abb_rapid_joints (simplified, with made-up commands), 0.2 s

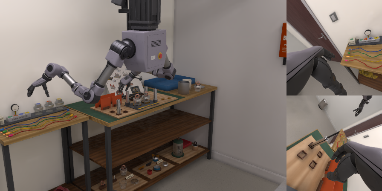R joints -6 40 109 68 -64 -77, 452 -365 193, 39 -8 -92, 22 97 1, 40, tips 15 19 125, 23 74 125, 5 74 125, -11 41 66, -27 38 59. L joints 22 19 100 0 -84 34, 578 428 327, 12 -3 -99, -83 -55 -9, 96, tips 15 12 123, 26 -105 124, 5 -106 125, -16 -106 122, -40 -102 103. Torso joints 769. Base. Camera -1090 1722 897, 52 -81 -28, -84 -54 0
T_ROB_R: MoveAbsJ [-5.9,40.5,108.9,68.1,-64.3,-77.2], v10, fine, tool0;
T_ROB_R: g_MoveTo 39.9;
T_ROB_R: Set_thumb [14.8,19.3,124.7];
T_ROB_R: Set_index [23.0,74.4,125.3];
T_ROB_R: Set_middle [5.0,74.1,125.5];
T_ROB_R: Set_ring [-11.4,40.5,65.7];
T_ROB_R: Set_little [-27.0,37.6,59.1];
T_ROB_L: MoveAbsJ [21.8,19.3,100.1,0.4,-84.0,34.1], v10, fine, tool0;
T_ROB_L: g_MoveTo 96.0;
T_ROB_L: Set_thumb [15.1,12.0,123.1];
T_ROB_L: Set_index [25.9,-105.4,124.4];
T_ROB_L: Set_middle [5.0,-106.2,125.3];
T_ROB_L: Set_ring [-16.1,-106.3,121.7];
T_ROB_L: Set_little [-39.7,-102.0,103.2];
Set_torso [769.5];
Set_base [0.0,0.0,0.0];

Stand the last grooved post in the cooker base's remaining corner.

T_ROB_R: MoveAbsJ [-7.6,32.4,115.6,58.6,-69.2,-73.2], v300, fine, tool0;
T_ROB_R: g_MoveTo 40.1;
T_ROB_R: Set_thumb [14.9,19.1,124.8];
T_ROB_R: Set_index [22.7,74.5,125.2];
T_ROB_R: Set_middle [5.0,74.2,125.5];
T_ROB_R: Set_ring [-11.4,40.5,65.8];
T_ROB_R: Set_little [-27.3,37.5,59.2];
T_ROB_L: MoveAbsJ [21.7,19.3,100.2,0.4,-84.0,34.1], v10, fine, tool0;
T_ROB_L: Set_thumb [15.0,11.9,123.1];
Set_base [0.1,-0.3,0.0];
